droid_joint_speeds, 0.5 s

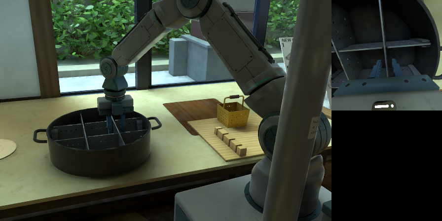R joints -14 44 16 91 -15 48 42, 570 245 66, 0 0 -100, -8 -100 0, 30. Torso joints 458. Camera -374 491 535, 84 -38 -37, -40 -91 2

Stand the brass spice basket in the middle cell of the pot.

[0.15, -0.26, 0.10, -0.02, 0.05, 0.28, -0.33, 0.73, 0.000]
